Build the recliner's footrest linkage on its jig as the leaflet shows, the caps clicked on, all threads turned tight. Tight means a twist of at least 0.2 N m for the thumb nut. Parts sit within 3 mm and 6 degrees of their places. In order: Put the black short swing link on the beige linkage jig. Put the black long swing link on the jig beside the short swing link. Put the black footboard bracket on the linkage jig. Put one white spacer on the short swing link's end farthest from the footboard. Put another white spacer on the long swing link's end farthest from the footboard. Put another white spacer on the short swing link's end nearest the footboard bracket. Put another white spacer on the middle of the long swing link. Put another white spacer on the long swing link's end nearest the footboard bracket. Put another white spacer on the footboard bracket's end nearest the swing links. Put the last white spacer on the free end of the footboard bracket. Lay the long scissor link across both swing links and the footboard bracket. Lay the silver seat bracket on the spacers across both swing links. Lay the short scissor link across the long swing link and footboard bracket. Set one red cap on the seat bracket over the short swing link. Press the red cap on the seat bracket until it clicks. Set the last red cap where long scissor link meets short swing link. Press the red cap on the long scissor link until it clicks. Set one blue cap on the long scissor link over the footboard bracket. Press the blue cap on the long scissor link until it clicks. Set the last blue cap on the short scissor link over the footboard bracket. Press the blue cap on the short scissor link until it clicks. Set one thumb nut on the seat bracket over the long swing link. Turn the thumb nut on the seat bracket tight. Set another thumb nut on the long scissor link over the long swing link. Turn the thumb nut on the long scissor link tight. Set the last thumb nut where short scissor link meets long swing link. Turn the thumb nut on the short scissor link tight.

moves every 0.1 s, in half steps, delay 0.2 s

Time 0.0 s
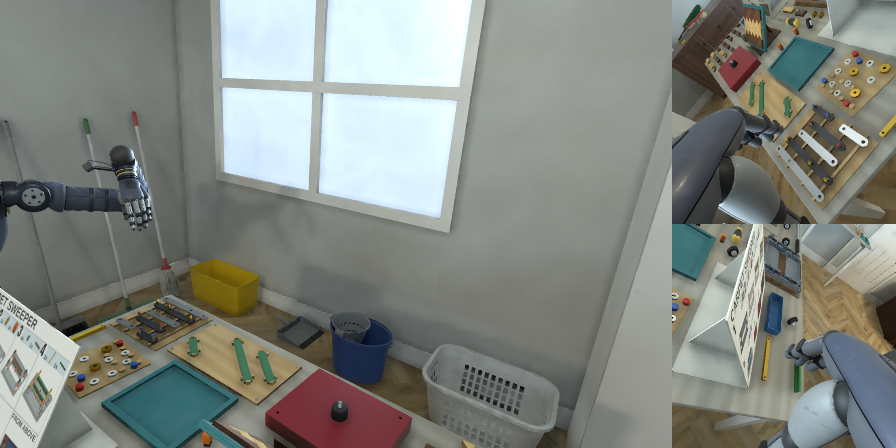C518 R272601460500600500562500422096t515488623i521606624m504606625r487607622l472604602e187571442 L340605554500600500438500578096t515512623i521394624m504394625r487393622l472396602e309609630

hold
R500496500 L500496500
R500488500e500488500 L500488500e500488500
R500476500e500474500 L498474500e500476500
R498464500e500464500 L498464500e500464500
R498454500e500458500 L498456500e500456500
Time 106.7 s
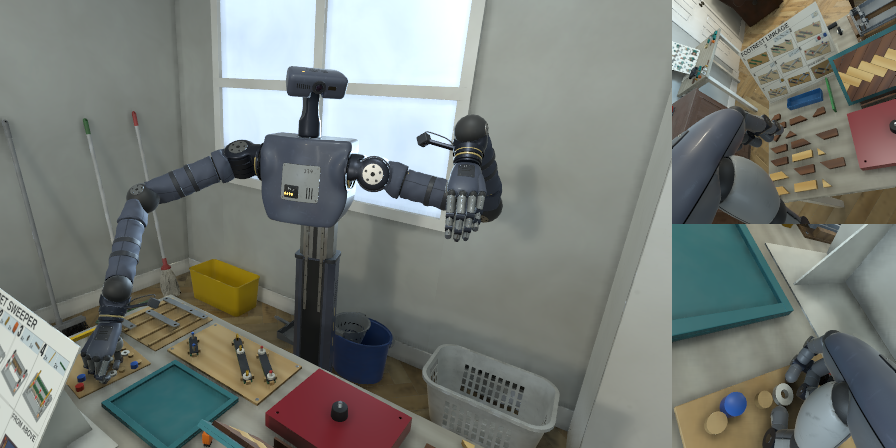C518 R364679463499600500502500400015t517526606i517568607m507543574r490540566l478539560e353584550 L564562451500600500527500596096t515512623i521394624m504394625r487393622l472396602e609567520

Rt500504500
Rt500502500i501496500
Rt499497500i500500501
Rt499499499i500499499r500500499l501500499
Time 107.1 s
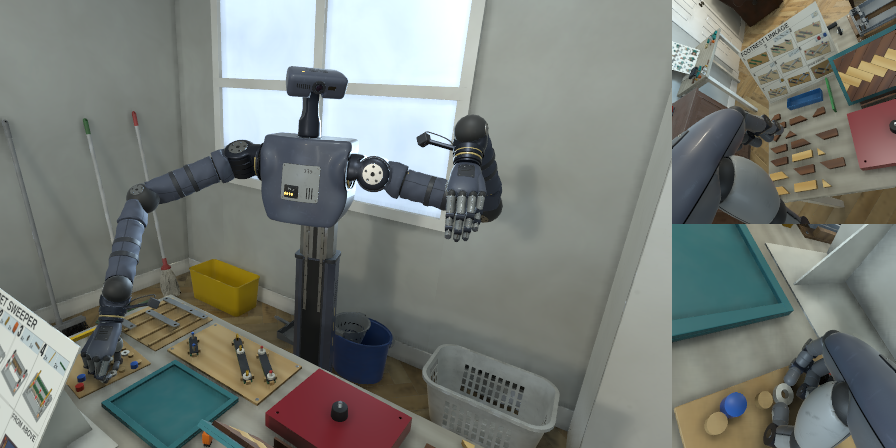C518 R364679463499600500502500400008t518530606i518564607m507543574r490540566l478539560e353584550 L564562451500600500527500596096t515512623i521394624m504394625r487393622l472396602e609567520

Rt500501499i500498499m500500497r500500497l501500497
Rt500503499i500496499
Ri500497500m500500497r500500497l501500497
Rm500500497r500500497l500500497
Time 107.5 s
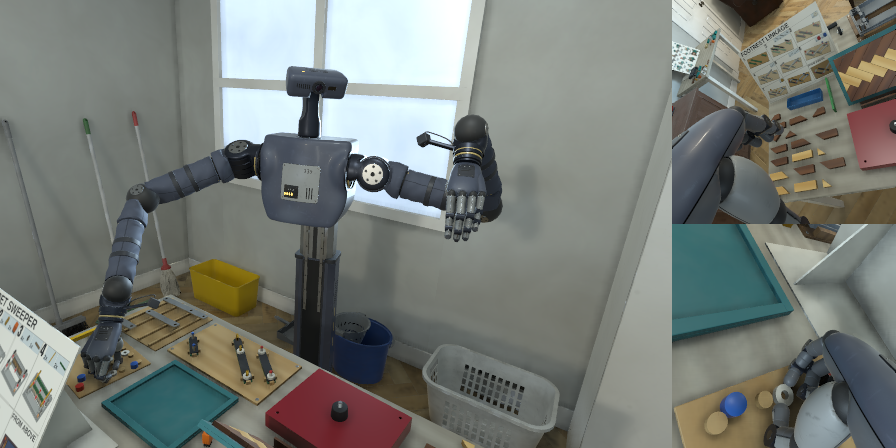C518 R364679463499600500502500400008t518530606i518562607m507543571r490540563l479539557e353584550 L564562451500600500527500596096t515512623i521394624m504394625r487393622l472396602e609567520

Rt500502499i500497499m500500497
Rt500503499i501496499m500500497r500501497l500501498
Rm500500497
R500498500r500501498l500501499
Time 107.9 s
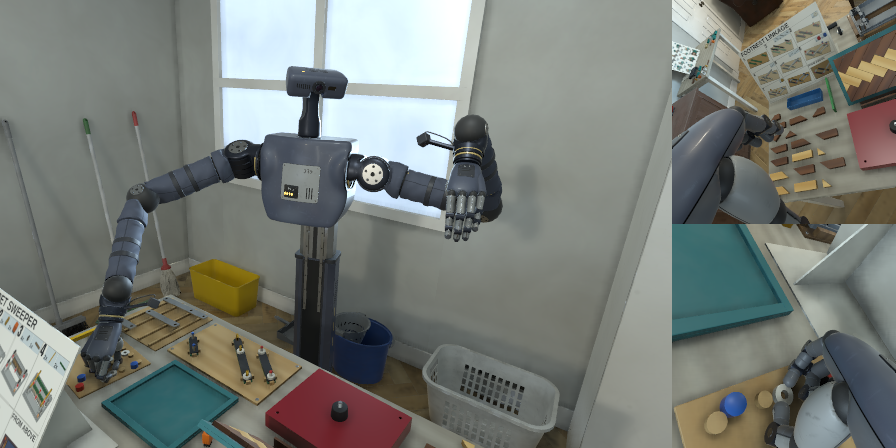C518 R364679463499600500502500400007t518531606i518562607m507543568r490541560l479540554e353584550 L564562451500600500527500596096t515512623i521394624m504394625r487393622l472396602e609567520

R500490500m500501498r500501498l500501499
R500482500t500502499l500501499
R500476500m500501500r500501500
R506468502i500497499m500500501r500500501l500500501
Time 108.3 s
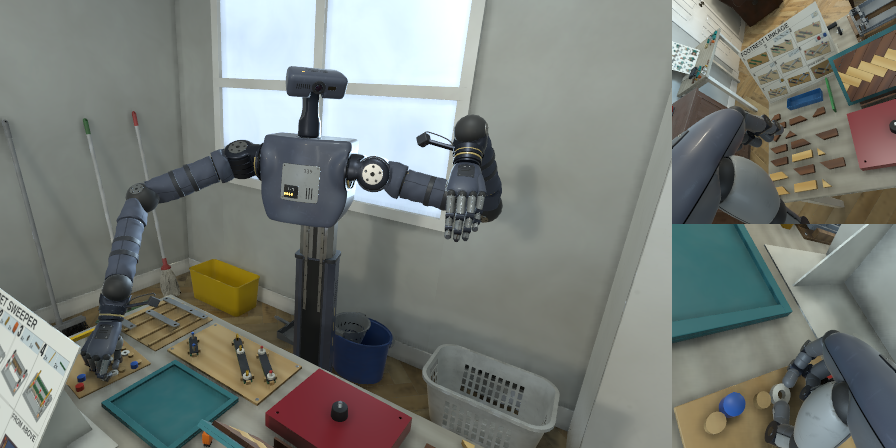C518 R364677463500600500503500400006t518531606i518561608m507544565r490542558l478541553e352583551 L564562451500600500527500596096t515512623i521394624m504394625r487393622l472396602e609567520

R516456508m500500502r500500502
R536458520
R562470532
R580484543e494504528
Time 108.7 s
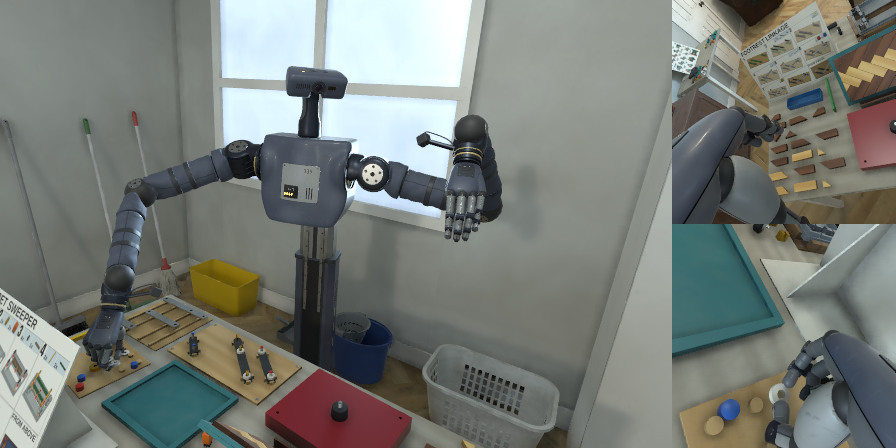C518 R370668466499600500502500400006t518532606i518561608m507544567r490542560l478541554e350580556 L564562451500600500527500596096t515512623i521394624m504394625r487393622l472396602e609567520

R586492547
R590498549i501496498
R592502549
R590502549t500502499i501495498m500500499r500500499
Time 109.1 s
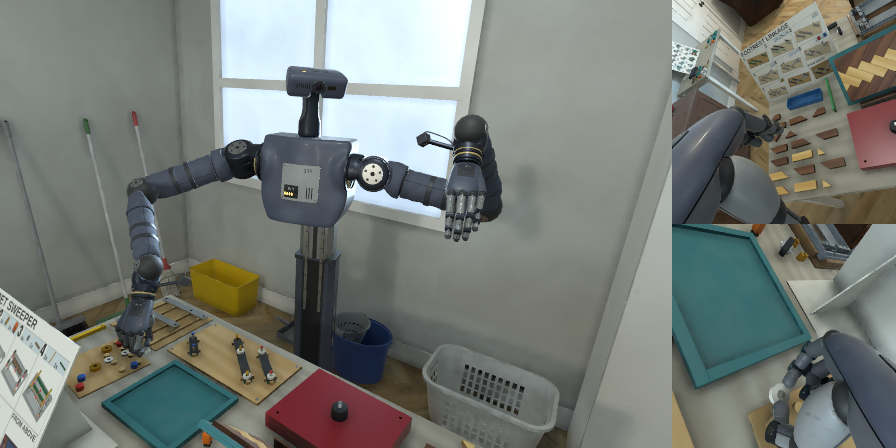C518 R386667475499600500502500400006t518532606i518561608m507544567r490542560l478541554e349583561 L564562451500600500527500596096t515512623i521394624m504394625r487393622l472396602e609567520

R590500549t500503499l501500499
R592500549m500500498r499500498e514530498
R592502549l500500499e518532492
R590502549e522538490
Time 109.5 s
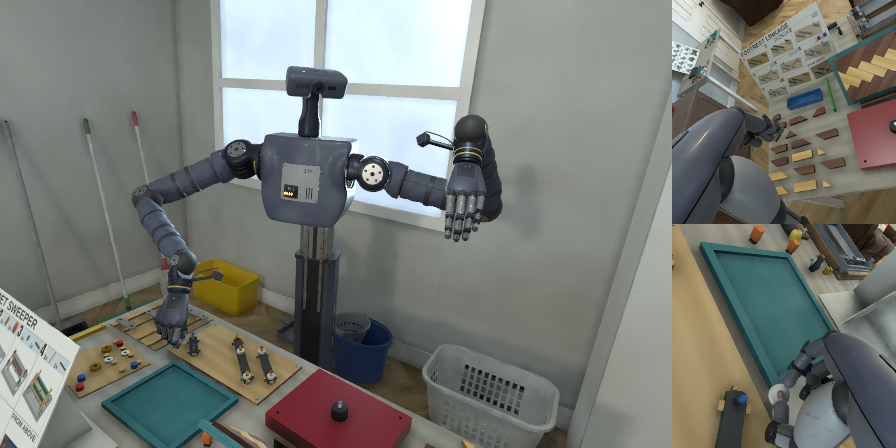C518 R409667487499600500502500400006t518531607i518561608m507544566r490542559l479541553e352589563 L564562451500600500527500596096t515512623i521394624m504394625r487393622l472396602e609567520

R590502551e526544490
R586502547e530544488
R578502541r500501499e534544488
R562506532t499502498i500497498r500501500e530536490
